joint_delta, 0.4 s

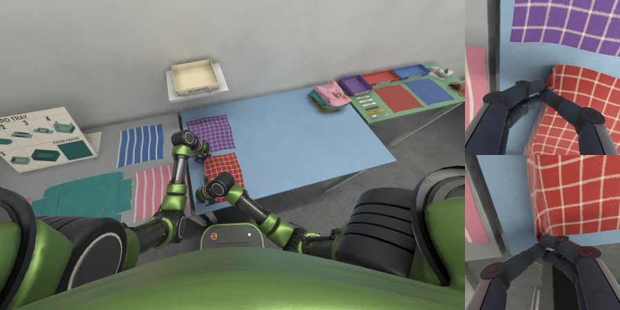R joints -49 -8 109 33 -71 129, 286 110 817, -1 7 -100, 13 -99 -7, 0, tips 0 -5 142, 12 6 145, -12 5 145. L joints -4 6 95 31 -87 112, 519 148 818, 0 11 -99, 28 -95 -10, 0, tips 0 5 142, 12 -6 145, -12 -6 145. Torso joints 646. Base. Camera 98 -2 1634, 48 -2 -88, -4 -100 0

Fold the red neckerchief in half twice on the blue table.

R564466536560481440500t500508497i500492497m500493497 L445516498447514551500t500485492i500513494m500513493 B500500500
